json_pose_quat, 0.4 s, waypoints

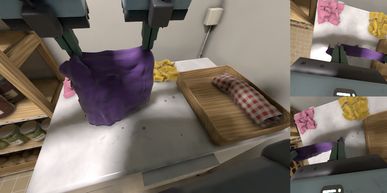R 491 -103 263, 37 2 -93, -4 -100 -3, 2. L 499 66 261, 37 1 -93, -4 -100 -3, 2. Base. Camera 212 -21 389, 65 -18 -74, -26 -96 0
{"right": {"position": [0.491, -0.103, 0.263], "rotation": [0.013, -0.982, 0.022, -0.188], "gripper": 0.002}, "left": {"position": [0.499, 0.066, 0.261], "rotation": [0.009, -0.982, 0.023, -0.186], "gripper": 0.002}, "base": [0.000, 0.000, 0.000]}

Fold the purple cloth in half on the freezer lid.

{"right": {"position": [0.521, -0.103, 0.286], "rotation": [0.016, -0.973, 0.035, -0.230]}, "left": {"position": [0.539, 0.066, 0.283], "rotation": [0.008, -0.973, 0.035, -0.228]}}
